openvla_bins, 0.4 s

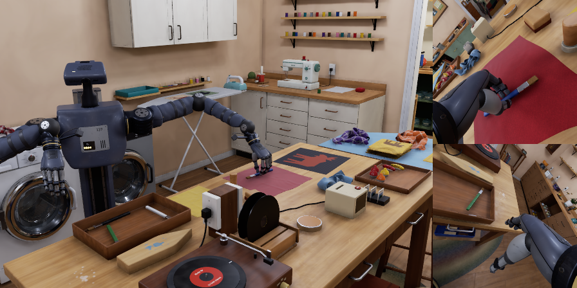R -563 154 1482, 2 95 30, 35 28 -90, 96, tips 15 -12 123, 21 106 124, 4 106 125, -13 107 122, -28 104 102. L 207 132 1942, 1 95 30, -63 -23 74, 10, tips 14 -33 124, 20 -58 125, 4 -58 125, -13 -56 122, -28 -55 110. Base. Camera 734, -2 -95 -30

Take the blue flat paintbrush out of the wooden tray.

128 128 128 128 128 128 255 128 128 128 128 128 128 128 128 128 128 128 128 128 128 128 128 130 128 128 127 128 0 129 128 129 128 128 128 128 128 128 128 128 128 128 128 128 128 128 128
